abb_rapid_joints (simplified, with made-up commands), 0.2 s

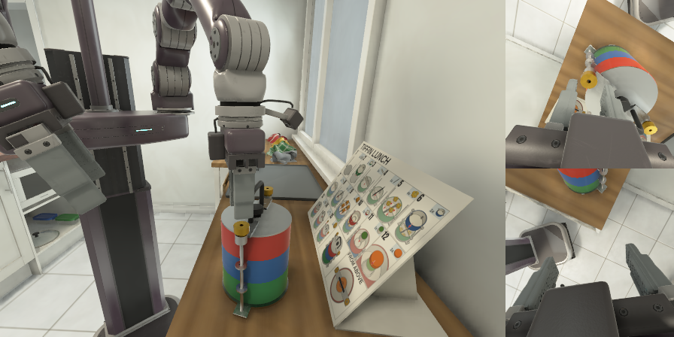R joints -4 18 36 82 33 44 -105, 479 -72 1142, 3 39 -92, 100 -9 0, 94. L joints -9 44 18 68 0 49 -105, 553 113 1088, 0 0 -100, -91 41 0, 34. Torso joints 884. Base. Camera 820 -72 1250, -75 59 -30, 61 79 1
T_ROB_R: MoveAbsJ [-4.2,18.0,36.4,82.4,33.3,44.4,-105.1], v10, fine, tool0;
T_ROB_R: g_MoveTo 94.0;
T_ROB_L: MoveAbsJ [-8.9,44.1,18.3,68.3,-0.3,49.1,-105.2], v10, fine, tool0;
T_ROB_L: g_MoveTo 34.3;
Set_torso [883.5];
Set_base [0.0,0.0,0.0];

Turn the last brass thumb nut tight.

T_ROB_R: MoveAbsJ [-4.2,17.9,36.4,82.5,33.3,44.3,-105.1], v10, fine, tool0;
T_ROB_L: MoveAbsJ [-10.2,36.1,19.1,74.3,-0.3,50.4,-103.9], v300, fine, tool0;
T_ROB_L: g_MoveTo 70.3;
Set_base [-0.1,0.0,0.0];
